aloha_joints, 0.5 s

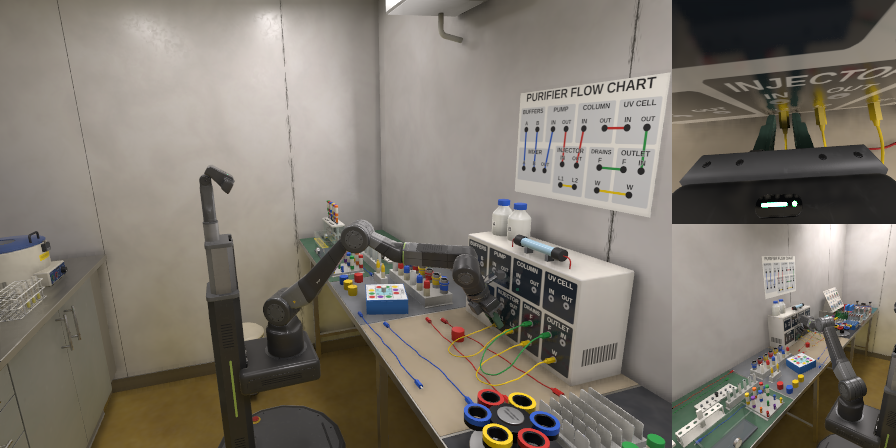R joints 36 53 38 19 64 -39, 688 -446 55, 52 -1 -85, -3 -100 -1, 23. Torso joints 306. Base. Camera -113 -1433 683, 26 94 -23, 96 -28 -4
[0.624, 0.924, 0.661, 0.339, 1.108, -0.677, 0.21, 0.306, 0.000, 0.000, 0.000]

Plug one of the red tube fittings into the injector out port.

[0.655, 0.823, 0.718, 0.350, 1.164, -0.701, 0.23, 0.306, 0.000, 0.000, 0.000]
